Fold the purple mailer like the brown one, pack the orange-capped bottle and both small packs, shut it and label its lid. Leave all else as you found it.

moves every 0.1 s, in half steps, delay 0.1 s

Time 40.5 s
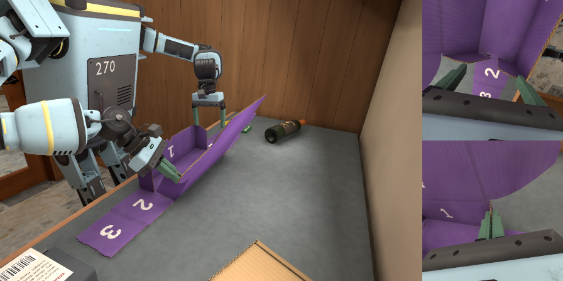C524 R481591388577564497486512402002e377541345 L500586475508600496411509544104e496527554

R469500522479496460500e435550530
R481500517487496474500e457530519
Re484512507
hold
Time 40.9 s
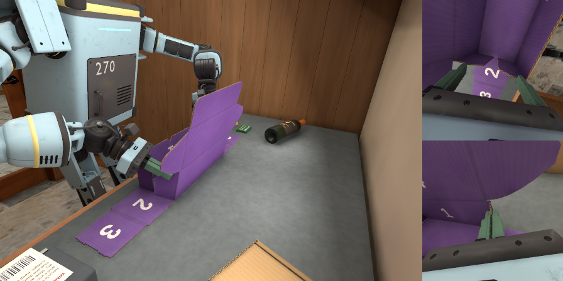C524 R477590390588547492488505401002e368548349 L500586475508600496411509544104e496527554

hold
hold
L503516499501498503503
L503520499502498508500
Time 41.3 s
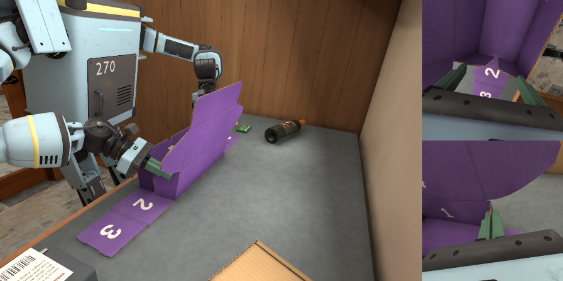C524 R477590390588547492488505401002e368548349 L501587475507600497411508544108e496527553

L503522499502498508500
L503522499502500505500
L501520498502500501500
R502504505499498502520 L500520500499498497497
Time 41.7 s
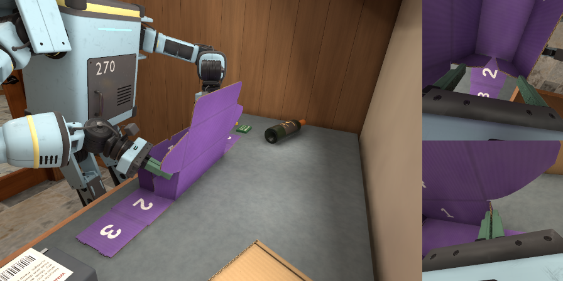C524 R477590390588548492488505401002e368548349 L501588475500600500411500545107e496527551

R503504506499504502500 L496520503
R502502505498516503500 L494520506500498500492
R492498509498536512500e515574547 L492520507
R481496517499550522500e524612587 L492520507502500501500
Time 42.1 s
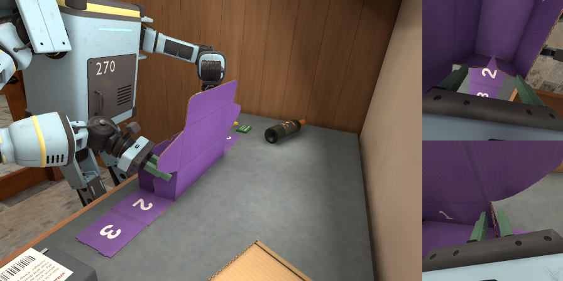C524 R476590392584551480475503403022e370555354 L500588475500600500410500544097e496528551

R481498526503546531500e544602589 L493520505502500501490
R492498535511524538500e567560561
R493482521518508545497e568526529
R475456491523502552500e562498500
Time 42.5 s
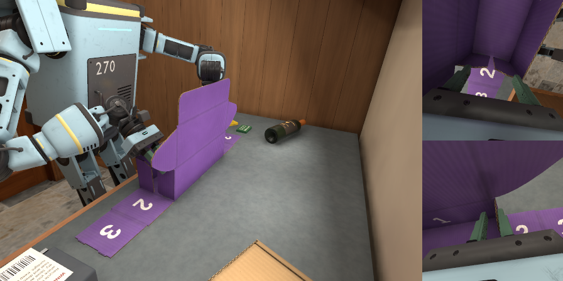C524 R473588398562573469455500411019e382570367 L500588475499600500410499544087e496528551

R457452458524500550495e532472472
R443476426521498544500e485456453
R436502406519500540495
R436516402516500537500e436430439
